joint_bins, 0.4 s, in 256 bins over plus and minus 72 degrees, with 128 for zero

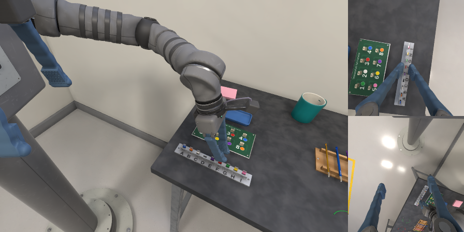R joints 115 34 -76 123 -101 125 -140, 327 -94 1189, 0 0 -100, -18 98 0, 124. L joints 75 24 -77 89 -147 95 13, 645 53 928, 35 -13 -93, -36 -93 0, 14. Camera 533 -263 1364, -7 72 -69, 99 12 3

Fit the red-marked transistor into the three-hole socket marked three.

128 128 128 128 128 128 128 255 126 126 128 124 128 125 127 28
